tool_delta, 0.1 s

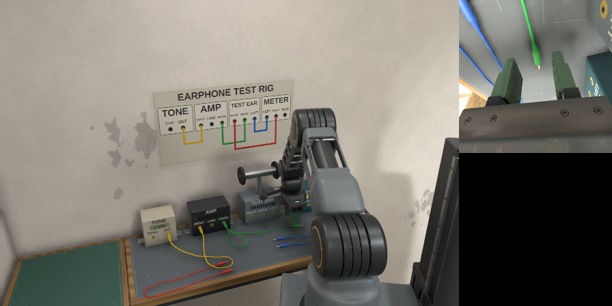R 205 695 1090, 8 100 2, -19 -1 98, 40. Base. Camera 1526, -1 38 93, 100 3 0

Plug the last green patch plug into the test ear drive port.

R501500504499499501479 B500500500
